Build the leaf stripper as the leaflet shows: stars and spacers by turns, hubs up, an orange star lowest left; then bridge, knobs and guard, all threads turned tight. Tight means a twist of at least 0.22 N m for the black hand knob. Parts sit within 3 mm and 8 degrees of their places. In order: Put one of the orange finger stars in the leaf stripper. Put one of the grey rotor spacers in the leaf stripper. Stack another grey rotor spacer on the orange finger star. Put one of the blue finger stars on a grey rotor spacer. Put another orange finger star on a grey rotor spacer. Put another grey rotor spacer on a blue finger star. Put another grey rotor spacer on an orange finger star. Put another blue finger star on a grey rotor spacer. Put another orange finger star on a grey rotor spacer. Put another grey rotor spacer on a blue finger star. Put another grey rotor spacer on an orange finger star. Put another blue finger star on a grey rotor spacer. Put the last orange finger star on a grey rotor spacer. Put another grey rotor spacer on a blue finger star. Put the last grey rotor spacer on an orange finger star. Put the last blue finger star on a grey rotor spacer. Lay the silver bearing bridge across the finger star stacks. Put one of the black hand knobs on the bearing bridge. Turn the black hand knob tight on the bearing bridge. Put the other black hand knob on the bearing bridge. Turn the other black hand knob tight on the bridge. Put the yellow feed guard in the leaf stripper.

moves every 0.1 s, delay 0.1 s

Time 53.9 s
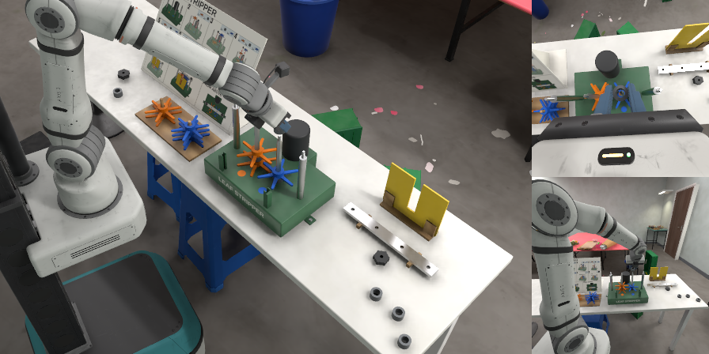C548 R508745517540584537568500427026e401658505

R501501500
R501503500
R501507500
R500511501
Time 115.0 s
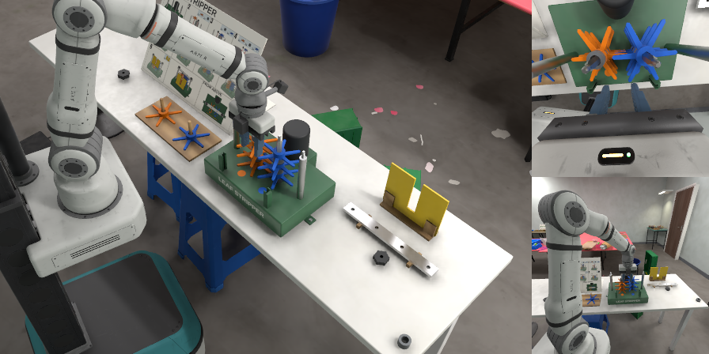C548 R487765516500600500570500428037e408659509

R446519538500485501500
R449520541500482501500
R451520544501480501500
R453520547501478500511
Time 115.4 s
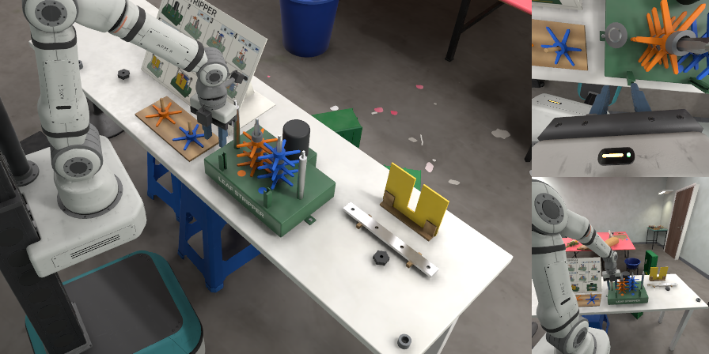C548 R464773531500600499583500444037e395657509

R455521549501477500500
R458521551501476500500
R460521553501475501500
R462520556501475501500
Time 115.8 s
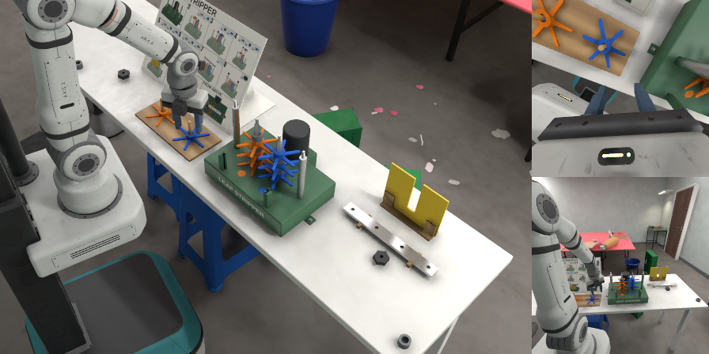C548 R448780548501600499595499469048e393657511

R464520558501476501500
R468519558501478501500
R471517557501481501500
R477514551501485500500
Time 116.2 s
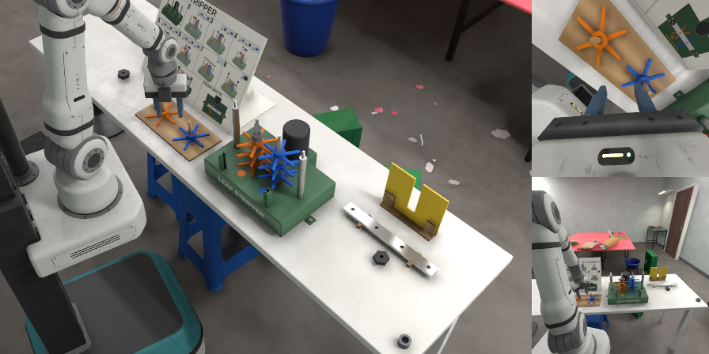C548 R431790573500600499600500506048e398659524

R484510540501489500500
R492506526501493501500
R497502512
hold
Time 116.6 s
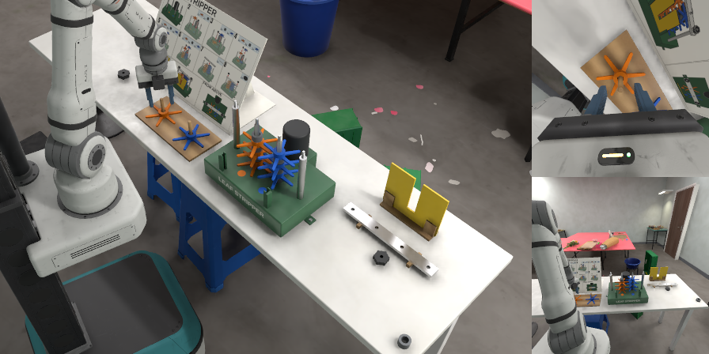C548 R423794589500600500597500523048e400662537

hold
hold
R501508500
R501517500
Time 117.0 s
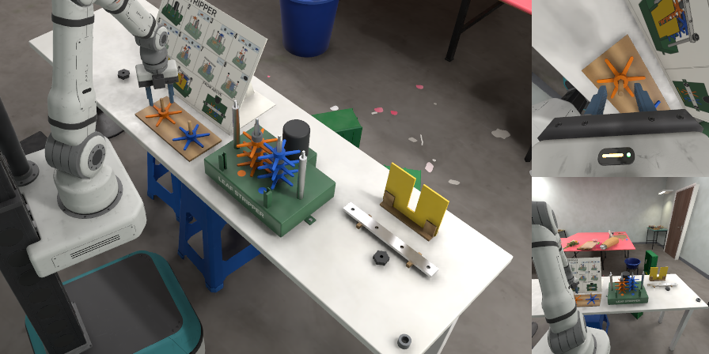C548 R423794590500600500597500523048e400662537

R501522500
R501521500
R500515499
R500509500
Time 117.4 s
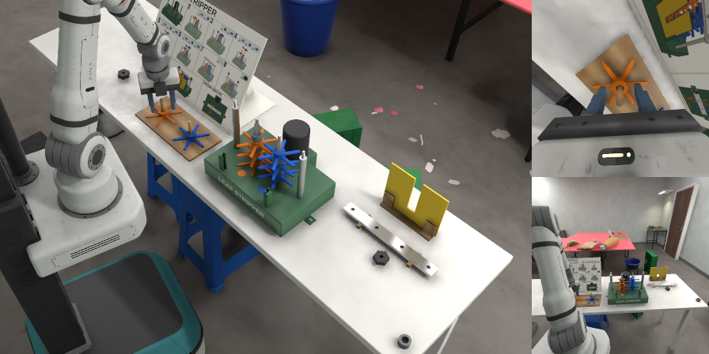C548 R423801590500600500597500523048e403665544

R500504500
hold
hold
R500500500500500499471
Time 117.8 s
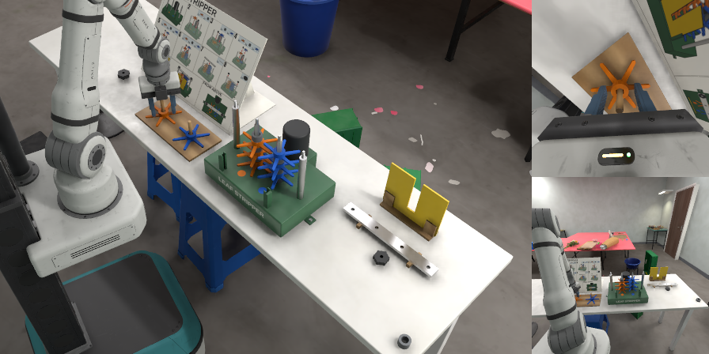C548 R423804590500600500597500523048e404666546

hold
R500500500500500500500
R500499500
hold
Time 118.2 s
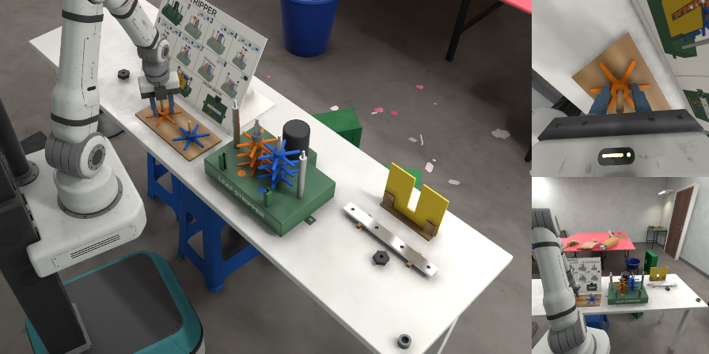C548 R423804590500600500597500523038e403666546

hold
hold
R500500500
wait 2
R500490500
R500477500
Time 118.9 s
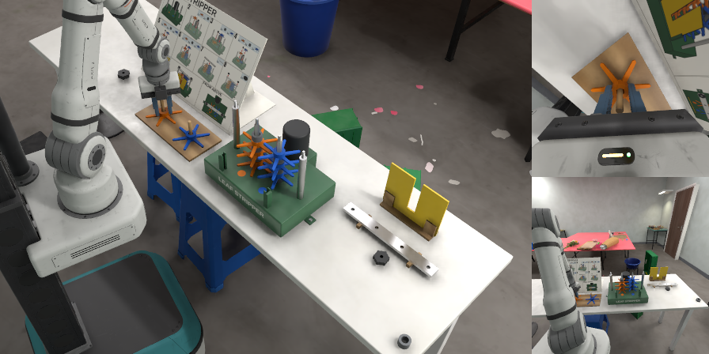C548 R423804590500600500597500523027e403666546

R500460500
R500448499
R503440496500502500500
R508438492500505500500
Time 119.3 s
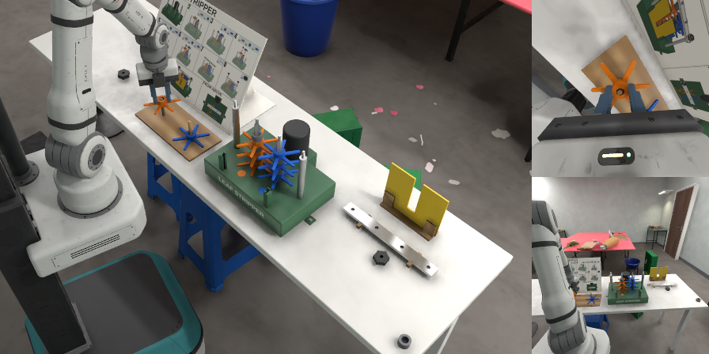C548 R424790590500600500597500523027e398661534

R518441485499509500500
R526446478499512500500
R534454471500516500500
R539460466500519500500
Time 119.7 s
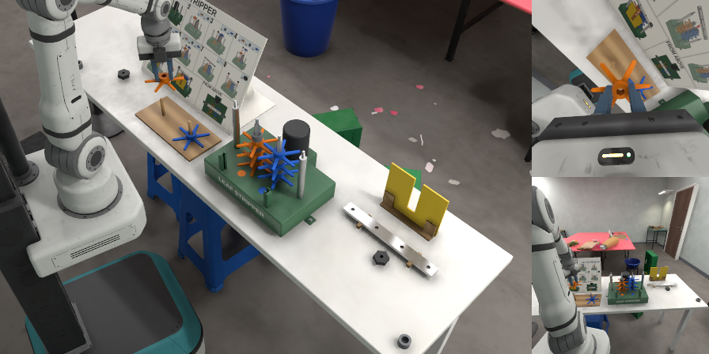C548 R430765584500600500599500512027e392657515

R544467463499521500500
R547472461499522500500
R548478459499523500500
R549482458499523499500
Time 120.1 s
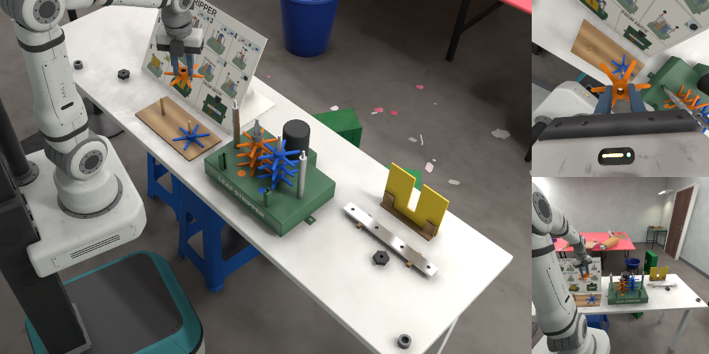C548 R447751570499600501599501484027e388657507

R550487458499523499500
R551491457499522500500
R551495456499521500500
R551499456499520499500
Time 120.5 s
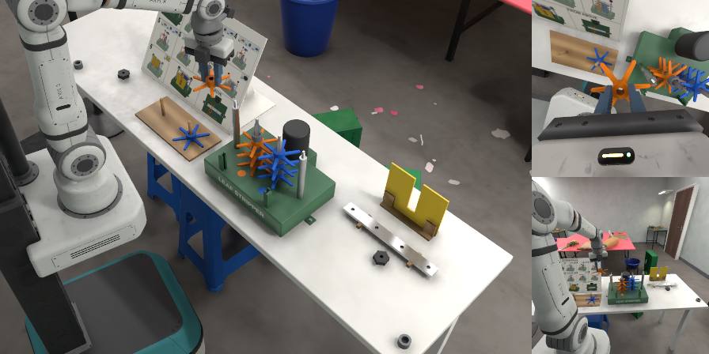C548 R467744553500600501588501453027e391657508

R549504458499518499500
R546508462499516500500
R536509470499512500500
R525508479499508499500
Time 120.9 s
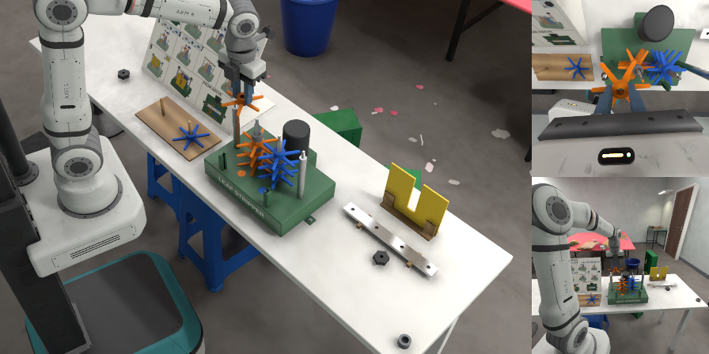C548 R487744536499600501574501432027e402658511

R512505489
hold
R501501500500500500500
hold
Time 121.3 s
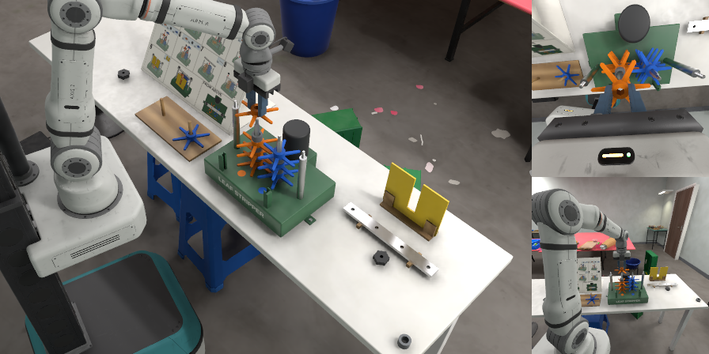C548 R493747530500600500569500427027e407659511

R501501500
R500503500
R500507501
R500511501
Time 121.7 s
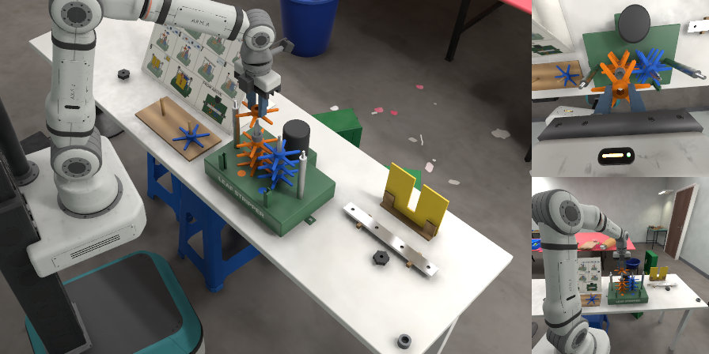C548 R493747530500600500569500427027e407659511

R500514500
R500517500
R500520500
R500525500
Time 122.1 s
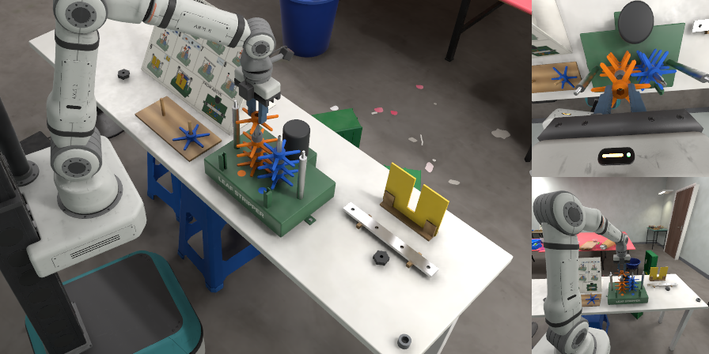C548 R493754530500600500569500427027e409659512

R499528500
R500523500500500500500
R500514500
R500505500
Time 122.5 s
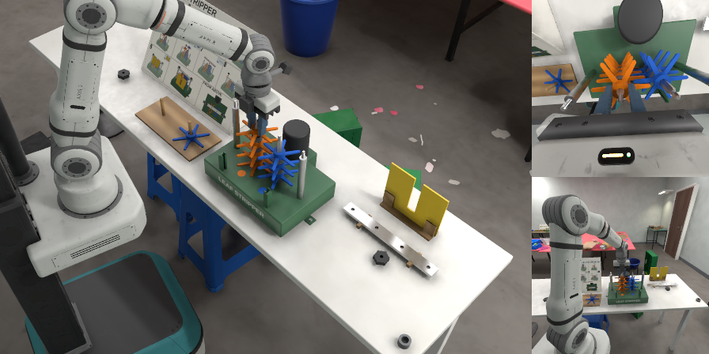C548 R493764530500600500569500427027e413661513

hold
hold
R500500500500500500510
hold
hold
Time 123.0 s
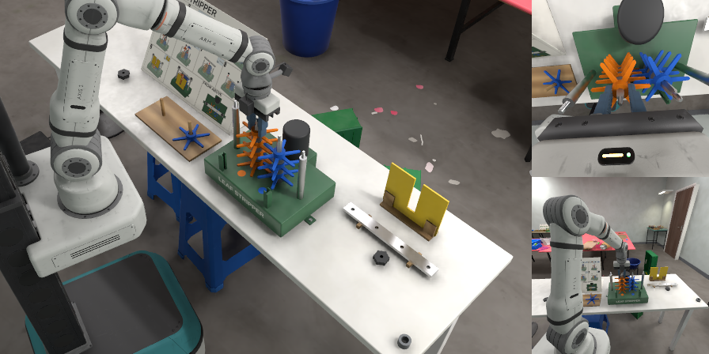C548 R493764530500600500569500427028e414661513

hold
R499495500
R498488498
R496480492500502500500
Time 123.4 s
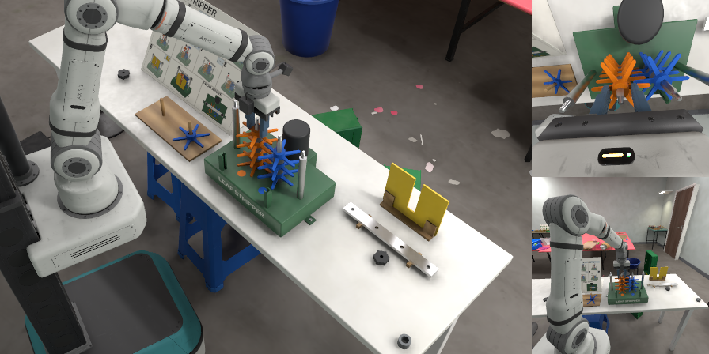C548 R493763530500600500569500427037e414661513

R492475482500505500500
R493476469500508500500
R498483456500511500500
R507494447500514501500
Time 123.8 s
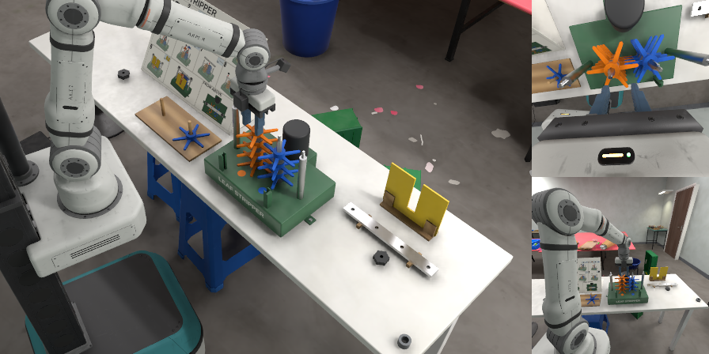C548 R491754521500600500562500422037e407659510

R515505441500516501500
R522513440500517499500
R527519441501517496500
R530522443501516495500
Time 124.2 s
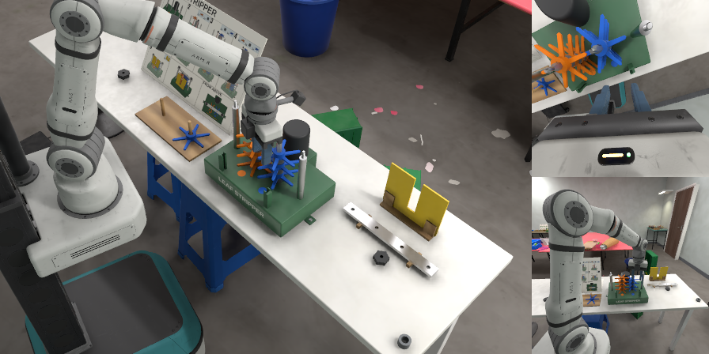C548 R496755500500600501546501411037e411660505

R532524445501515493500
R534526447502514492500
R536526448502513491500
R538527448501512490500
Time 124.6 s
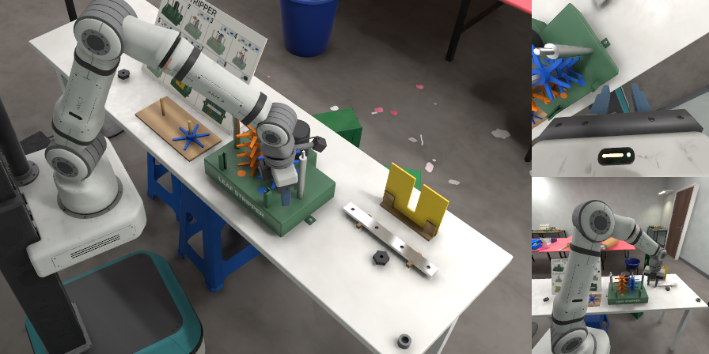C548 R511766475510599504523501403037e424664497

R539527449500512489500
R540527450500512489500
R542526451500511488500
R543526452500510488509
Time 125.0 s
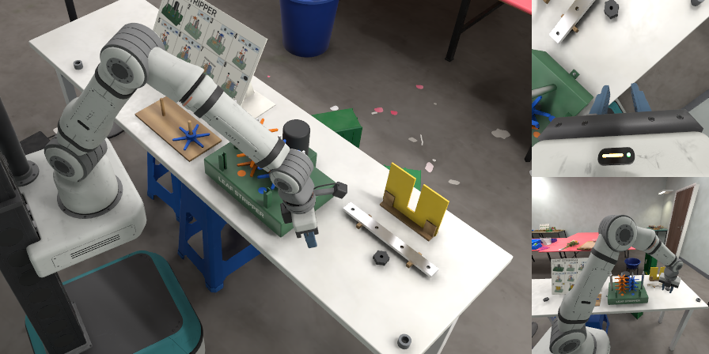C548 R527777455525597502507500400037e436672486

R544525453500509488500
R546524453499509489500
R547523453499508489500
R549521455499507489500
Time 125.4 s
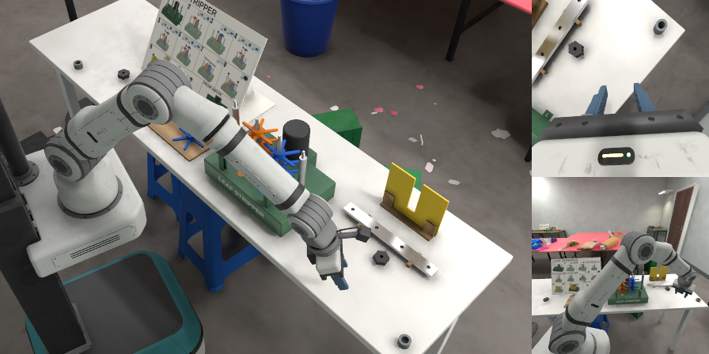C548 R545786435539592498494500400046e449685475

R550519455498507490500
R551516458498506492500
R550512462499505493500
R544508468499503494500
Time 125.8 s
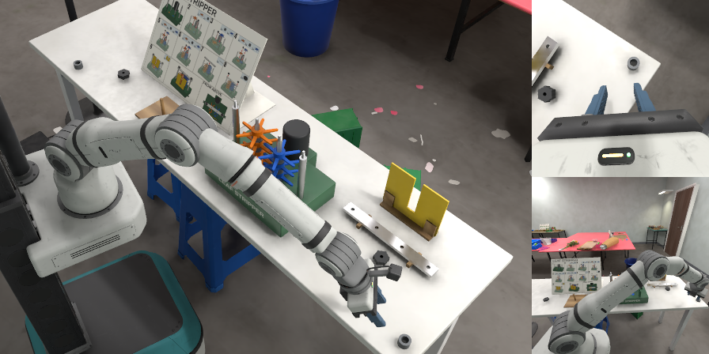C548 R565793417550587493485500401046e461703465

R534505477499502496500
R522502488
R510500496
R503499499499500499500
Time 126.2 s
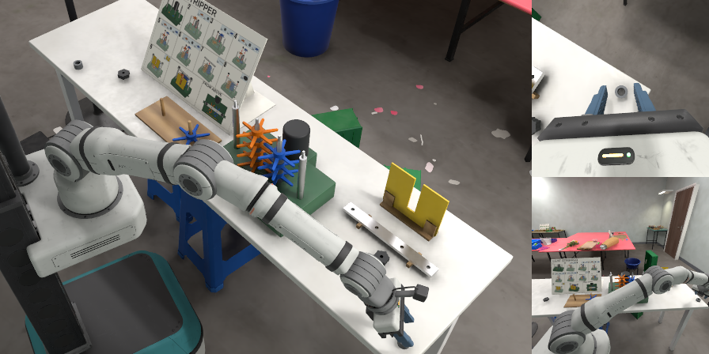C548 R577795409553584491482501402046e468721460

hold
hold
R500508501
R500516501
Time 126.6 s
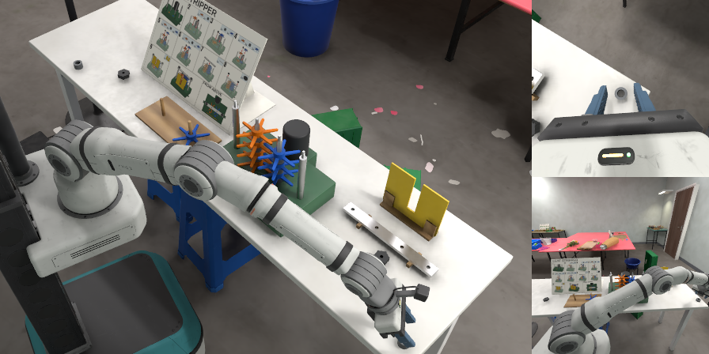C548 R577795409554584490482500402046e468722460

R501522500
R501519500
R500514500
R500509500
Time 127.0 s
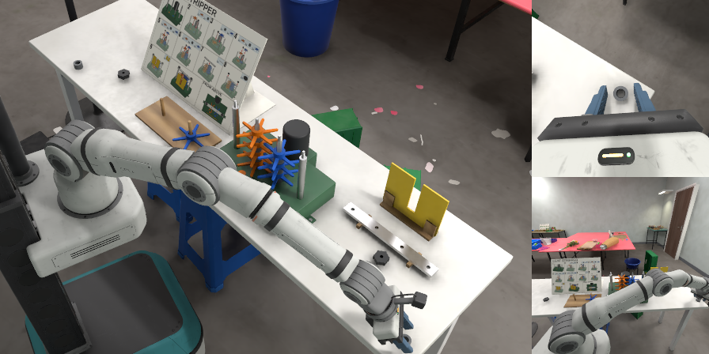C548 R577803409553584490482500402046e470725459

R500504500
hold
hold
R500500500500500500471
R500500500
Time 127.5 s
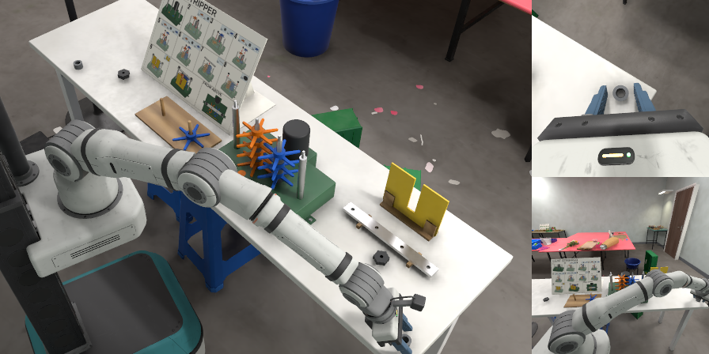C548 R577805409554584490482500402046e470726459

hold
hold
hold
hold
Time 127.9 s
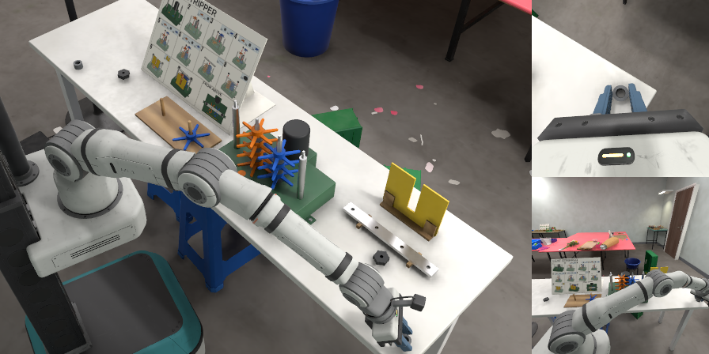C548 R577805409554584490482500402027e470727459

hold
hold
R499489500
R498477503500499500500
R492462512500498500500
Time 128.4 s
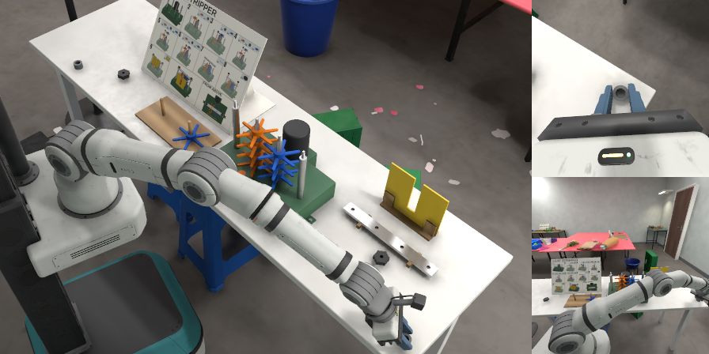C548 R577802409554584490482500402026e470726459

R486455523500496500500
R479451534500494500500
R474454541500492500500
R472458546501491501500
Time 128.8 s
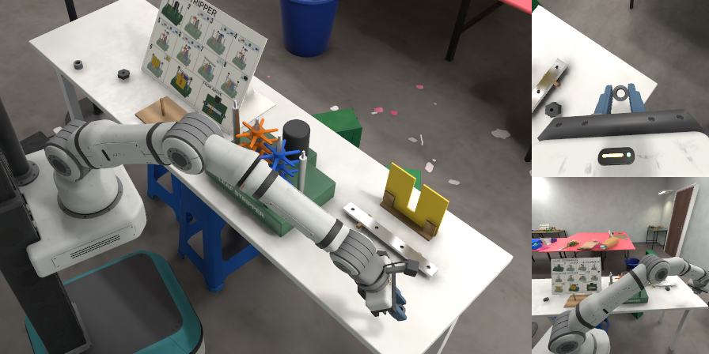C548 R572786417554584493488500401026e463708465

R471461548501490501500
R470464549500489501500
R468466551500488500500
R468467553500487500500
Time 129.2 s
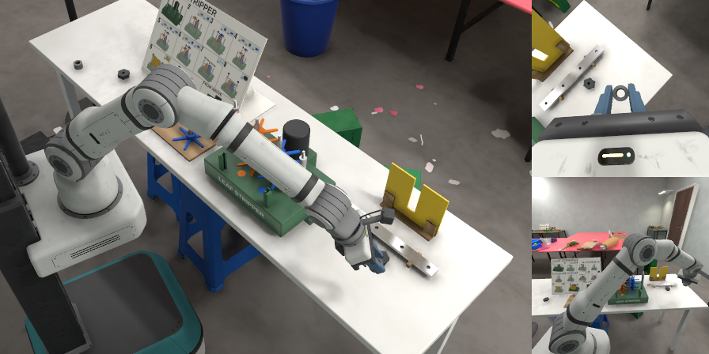C548 R558768439555584501503499400026e451687475

R467469553501487501500
R467472554501486501500
R466474555501486501500
R466476556500485500500
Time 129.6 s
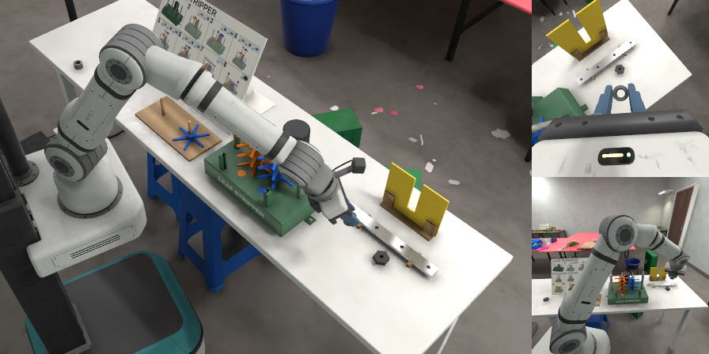C548 R544756461553584512522500402026e436672486

R465478556500485500500
R465481557500484500500
R464484558501484501500
R464488559501483501500
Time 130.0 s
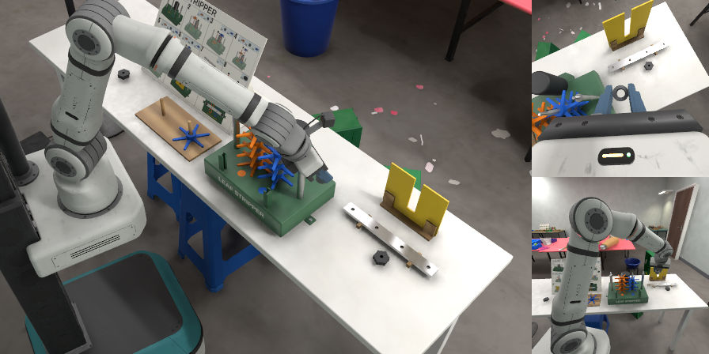C548 R532748481551584521539499408026e421663495

R464491558501483501500
R465495556500484501500
R467499552500485500500
R474503541501488500500
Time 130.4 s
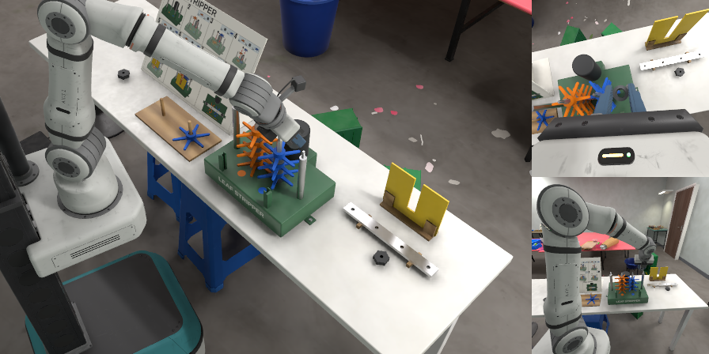C548 R515744507544584532561499420026e407659502

R482504529501492501500
R491503515500495501500
R497501506500498500500
hold
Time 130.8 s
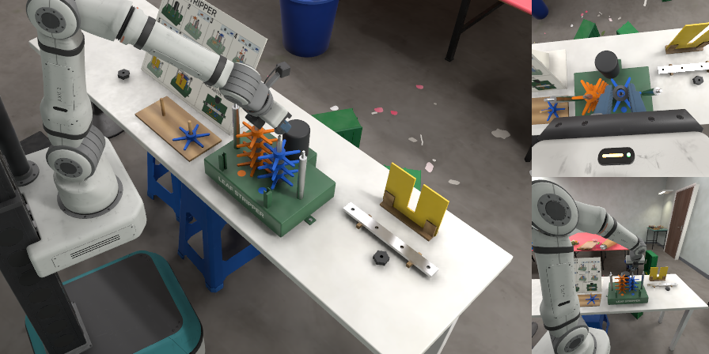C548 R508746517540584537569500427026e401658505

hold
R501503499
R501507499
R500511500
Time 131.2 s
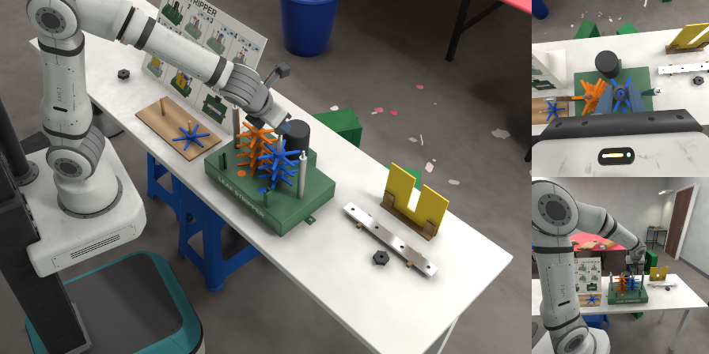C548 R508746517540584537569500427026e401658505

R500514500
R500517500
R500520500
R500524500
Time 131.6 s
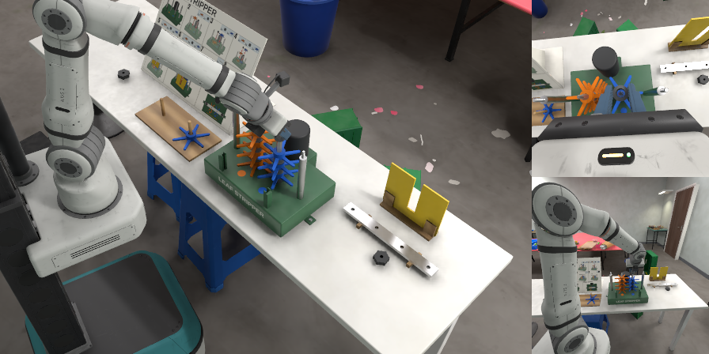C548 R508753517540584537568500427026e404658504

R500527500
R500522500
R500513500
R500505500
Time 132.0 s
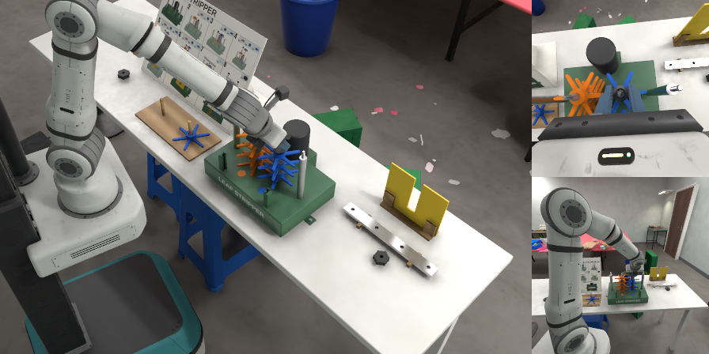C548 R508762517540584537568500427026e409659504

hold
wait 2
R500500500500500500510
R500500500500500500509
hold
